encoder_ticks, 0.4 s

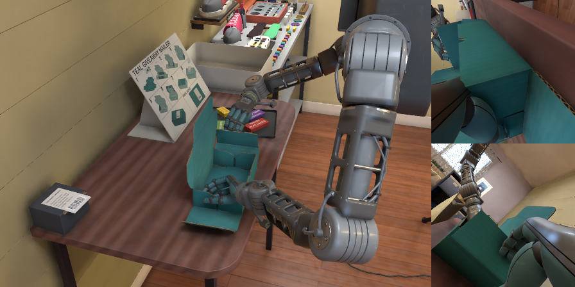R joints 6 43 -29 79 130 -64 -120, 428 -195 925, 22 63 -75, -4 77 64, 53, tips 15 12 124, 21 80 126, 4 80 125, -12 81 122. L joints -2 38 -55 102 -58 -21 12, 424 104 876, 88 15 -45, -14 99 5, 0, tips 11 -40 124, 19 -52 125, 4 -53 124, -13 -52 122. Torso joints 611. Base. Camera 71 1099 1741, 26 -80 -54, -95 -30 -2
2113,2535,1714,2951,3528,1316,681,53,15,12,124,21,80,126,4,80,125,-12,81,122,2023,2484,1426,3210,1385,1809,2184,0,11,-40,124,19,-52,125,4,-53,124,-13,-52,122,611,0,0,2048

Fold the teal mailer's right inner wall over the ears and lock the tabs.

2113,2477,1684,2978,3512,1369,692,52,15,13,124,21,80,125,4,80,125,-13,81,122,2010,2472,1441,3191,1343,1821,2209,0,17,-64,114,20,-39,120,4,-48,122,-12,-47,120,610,0,0,2048
